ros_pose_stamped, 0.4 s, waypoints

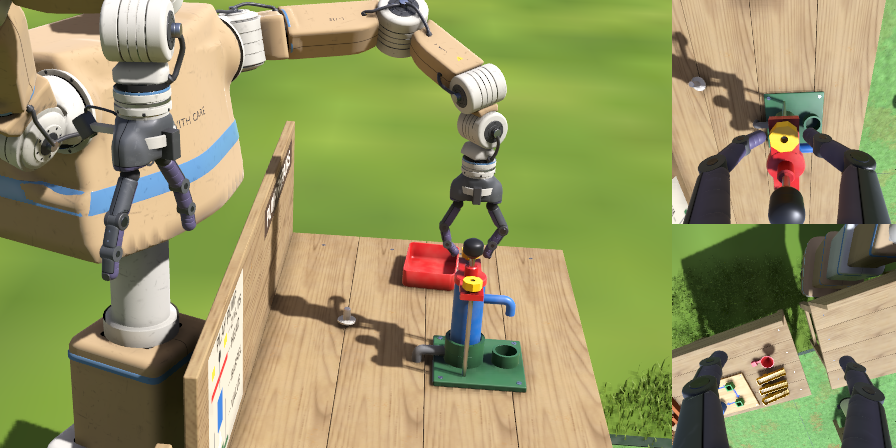R 343 -437 529, 3 0 -100, 0 100 0, 126, tips 0 -74 146, 0 74 147. L 438 411 206, 0 0 -100, 93 37 0, 42, tips 0 30 146, 0 -29 146. Base. Camera 1000 -1351 1034, -39 83 -40, 90 44 3
right_pose: {position: {x: 0.3430, y: -0.4367, z: 0.5286}, orientation: {x: 0.001, y: 1.000, z: 0.001, w: 0.015}}
right_gripper: {position: 0.1261}
right_thumb: {thumb_x: 0.0000, thumb_y: -0.0744, thumb_z: 0.1461}
right_index: {index_x: 0.0000, index_y: 0.0736, index_z: 0.1467}
left_pose: {position: {x: 0.4377, y: 0.4108, z: 0.2057}, orientation: {x: -0.563, y: -0.826, z: 0.000, w: 0.000}}
left_gripper: {position: 0.0423}
left_thumb: {thumb_x: 0.0000, thumb_y: 0.0301, thumb_z: 0.1461}
left_index: {index_x: 0.0000, index_y: -0.0288, index_z: 0.1463}
base: {forward: 0.0000, left: 0.0000, turn_left: 0.000}

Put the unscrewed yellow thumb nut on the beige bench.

left_pose: {position: {x: 0.4368, y: 0.4100, z: 0.2074}, orientation: {x: -0.563, y: -0.826, z: 0.000, w: 0.001}}
left_gripper: {position: 0.0429}
left_thumb: {thumb_x: 0.0000, thumb_y: 0.0298, thumb_z: 0.1461}
left_index: {index_x: 0.0000, index_y: -0.0291, index_z: 0.1464}
base: {forward: -0.0001, left: -0.0002, turn_left: 0.000}
